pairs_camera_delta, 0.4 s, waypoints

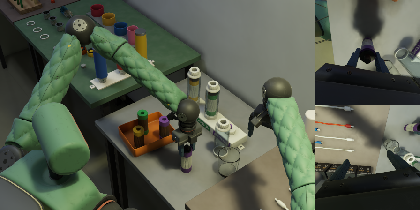R 368 117 1484, 2 76 65, -81 -37 45, 110. L 117 180 1758, 2 76 65, 83 -38 41, 43. Camera 1292, -2 -76 -65

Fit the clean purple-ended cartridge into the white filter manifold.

R: position x=+0 y=+0 z=+0 rotation rx=+0.0 ry=+0.0 rz=+0.0 | L: position x=+9 y=-42 z=+3 rotation rx=+0.0 ry=-0.1 rz=+0.0 grip=-12
